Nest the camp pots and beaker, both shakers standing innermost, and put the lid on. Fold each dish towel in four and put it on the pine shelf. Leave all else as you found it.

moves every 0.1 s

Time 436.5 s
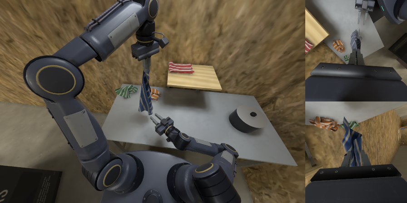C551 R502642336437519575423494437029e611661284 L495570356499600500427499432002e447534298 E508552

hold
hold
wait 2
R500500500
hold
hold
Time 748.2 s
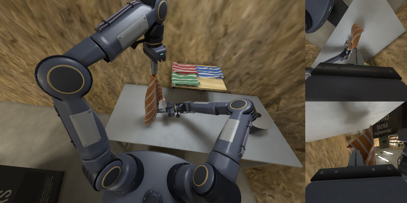C551 R509660356403524496501486401002e604594315 L503572355502600499450502587002e451534299 E508552

R517493498500500494500 L494510501498493496500
R519492498500499492500 L493511501497492496500
R518492497500499492500 L494511501497492496500
R518493498500500493500 L494511502497492496500
R519493498501500493500 L494511502497493495500
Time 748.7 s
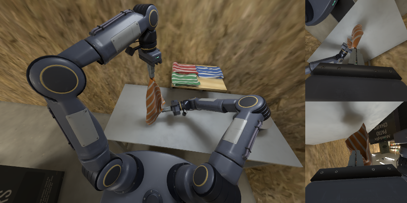C551 R518657356407535496499486401002e605583311 L501578356509599495440509580002e447534299 E508552

R519493498501500492500 L494511502497493495500
R518492498500500492500 L494511502497492496500
R519492498500500492500 L494511502497492496500
R518492498500500493500 L494511502497493496500
R518491497501500492500 L494511501497493496500
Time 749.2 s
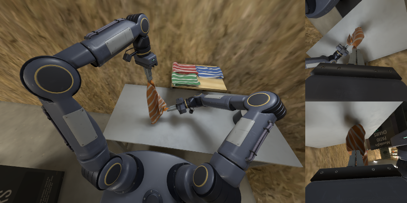C551 R529653355413548496497487401002e604572306 L497584358518598491431519570002e443534298 E508552

R518489497501500491500 L494511501497492496500
R518487498501500490500 L493511501497492496500
R517485498500500490500 L493511502498492495500
R517485498500500490500 L494511502498493495500
R517485498500500490500 L494511501497493496500
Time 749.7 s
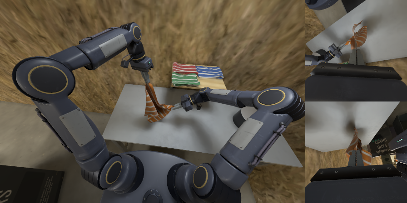C551 R538647354422563497495488401002e601560299 L495590359527596489424528559002e439534297 E508552

R518485498501501489500 L494512501497492496500
R517484498501500489500 L494511502497492496500
R517484497500500489500 L493511502497493496500
R517485497500500490500 L494511502497493496500
R518485498501501490500 L494511501497492496500
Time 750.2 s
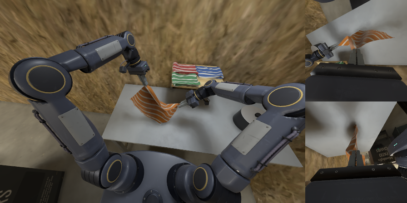C551 R547639354435576498492491401002e596550292 L492597360535593488419536547002e437535297 E508552

R518484498501500490500 L494510502498492496500
R517483498500500489500 L494510502498493496500
R516483499500500489500 L493511502497493496500
R514484499500500489500 L494510501497493497500
R513483499501500488500 L494509501498493497500
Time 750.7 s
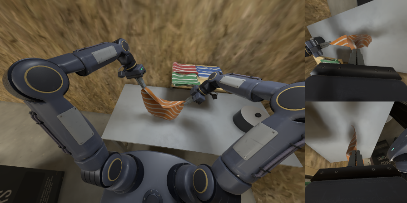C551 R555632354449586499490493401002e592543286 L489602362542590489417543535002e434536297 E508552

R512482499501500488500 L495508501498494497500
R512481499501501488500 L494508501498494498500
R513482499500501488500 L495508502498493498500
R513482499500500488500 L495508502498493498500
R513481499500500488500 L494508502498493497500
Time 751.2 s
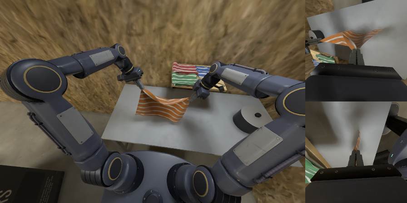C551 R562622354471596500489496401002e587538281 L486607363547588491415548523002e433536297 E508552

R513481499501500488500 L494508501498494497500
R513481499501500488500 L494508501498494498500
R512482499501500489500 L495508501498494498500
R511484499500501490500 L496507502498494498500
R508488500500501492500 L497505501498496498500
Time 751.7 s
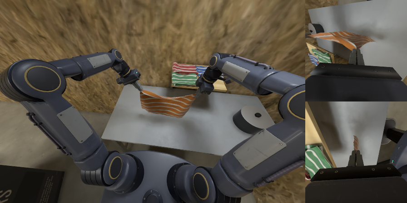C551 R569613354489599501487500401002e583535278 L484611365552585493416552512002e431537297 E508552

R505492499500500495500 L498503500499497499500
hold
R501498499500500499500
hold
hold
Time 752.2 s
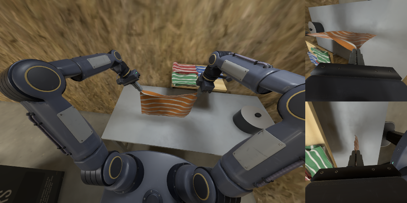C551 R569612354493600501488500401002e583535278 L483612365552585494416553510002e431537297 E508552

R500499499501500500500
hold
hold
R500501501 L500500501
R501502504 L500502504
